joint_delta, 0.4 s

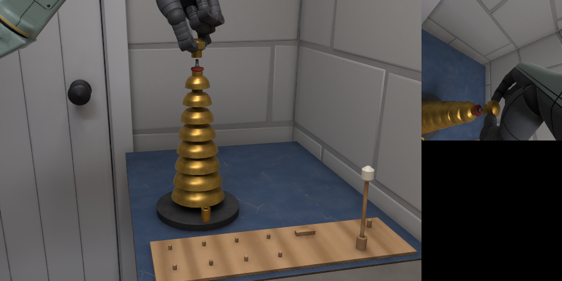R joints 10 14 122 25 -99 -60, 601 -9 301, 31 -22 -93, 58 82 -1, 11, tips 22 35 129, 24 76 131, 8 54 76, -14 52 68. Torso joints 837. Base. Camera 411 -748 400, 26 91 -32, 96 -27 0

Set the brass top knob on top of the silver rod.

R499497496499507498489t500508497i502489495m500499501r500500500 B500500500
